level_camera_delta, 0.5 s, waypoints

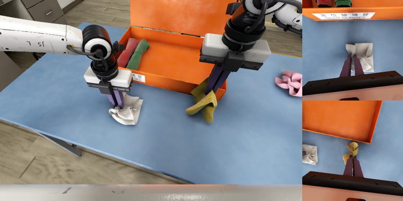R 182 337 274, 1 100 1, 97 0 -24, 4. L -123 447 294, 0 100 1, 99 0 -17, 12. Base. Head 0 55. Camera 462, 0 82 57, 100 0 0

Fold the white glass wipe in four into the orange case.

R503448510505484498501 L500505500500500500494 B500500500
